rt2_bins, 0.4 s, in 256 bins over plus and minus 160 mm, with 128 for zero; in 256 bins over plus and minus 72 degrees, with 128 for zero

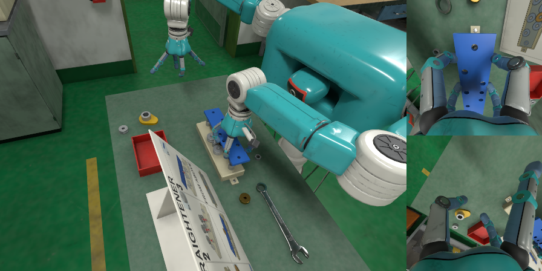R 364 -362 158, 0 -1 -100, 24 97 -1, 37, tips 0 -25 123, 94 0 111, 0 25 123, -94 0 110. L 388 -14 110, 1 -1 -100, 85 52 0, 72, tips 0 43 123, 42 0 123, 0 -43 123, -42 0 123. Base. Camera 724 286 640, -40 -53 -75, -83 56 5

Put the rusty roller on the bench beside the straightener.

0 136 199 116 128 128 128 180 128 128 128 128 128 128 128 128 128 128 128 128 129 197 131 128 128 128 139 128 128 128 128 128 128 128 128 128 128 128 128 128 128 128
